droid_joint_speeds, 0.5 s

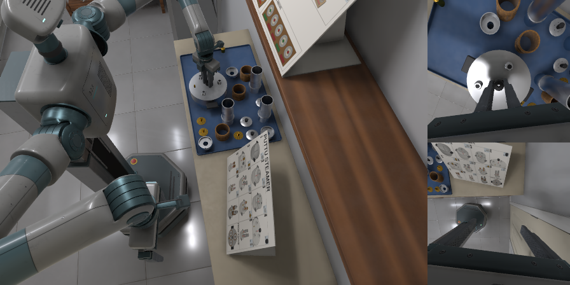R joints 12 119 4 121 -57 89 -151, 370 -474 474, 0 0 -100, 0 -100 0, 128. L joints 84 57 -107 124 -106 74 -64, 474 290 114, 0 0 -100, 72 -69 0, 27. Torso joints 855. Base. Camera 531 -618 1209, -3 47 -88, 100 -1 -4

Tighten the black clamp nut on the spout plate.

[0.00, 0.01, 0.01, -0.01, 0.01, 0.01, 0.00, 0.00, 0.14, -0.02, -0.16, 0.00, 0.04, -0.09, -1.70, 0.89, -0.006, 0.000, 0.000, 0.000]
